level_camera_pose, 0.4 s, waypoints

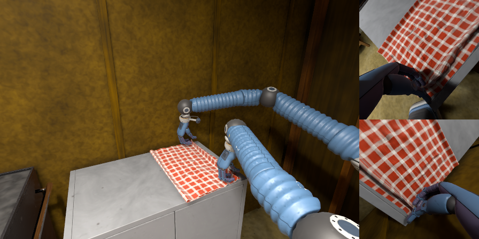R 72 511 1072, 52 75 41, -73 64 -23, 29, tips 15 20 144, 23 63 142, 6 65 142, -11 64 138. L 241 521 736, 50 83 23, 81 -55 23, 32, tips 15 -20 144, 23 -63 142, 6 -71 144, -10 -64 137. Camera 1455, 0 33 94, 100 1 0
R518628518552575541427564477029t500500500i500500500m500500500r500500500 L560630434550583523581445523032t500500500i500500500m500500500r500500500

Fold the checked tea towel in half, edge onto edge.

R518624517544582536420554475028m500498500 L560630434536592516588461527029m500507498r500499500
